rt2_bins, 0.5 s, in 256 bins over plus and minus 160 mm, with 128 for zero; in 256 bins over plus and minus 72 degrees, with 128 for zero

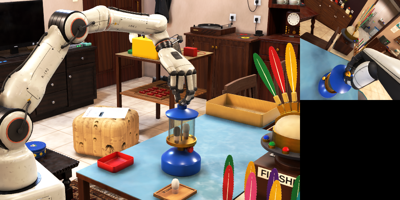R 725 4 1069, -1 0 -100, 4 -100 0, 17, tips 22 45 177, 34 85 178, 9 83 178, -14 57 91, -30 56 82. Camera -313 -1223 1549, 56 77 -29, 81 -59 0

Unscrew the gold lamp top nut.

0 128 128 128 129 128 137 252 128 132 127 127 125 127 128 125 127 128 129 122 128 129 124
